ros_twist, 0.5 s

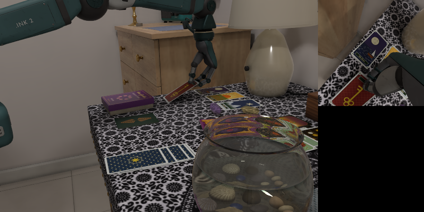R 692 -166 55, -50 34 -80, 66 -45 -60, 0, tips 16 42 124, 21 55 125, 4 55 125. Base. Camera -67 -718 290, 69 65 -32, 67 -74 -6

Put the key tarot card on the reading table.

twist: {linear: {x: 0.000, y: 0.000, z: 0.000}, angular: {x: 0.00, y: 0.00, z: 0.00}}
gripper: {position: 0.009}
thumb: {thumb_x: -0.001, thumb_y: -0.018, thumb_z: 0.001}
index: {index_x: 0.000, index_y: 0.016, index_z: 0.001}
middle: {middle_x: 0.000, middle_y: 0.010, middle_z: 0.001}
cmd_vel: {linear: {x: 0.000, y: 0.000}, angular: {z: 0.000}}
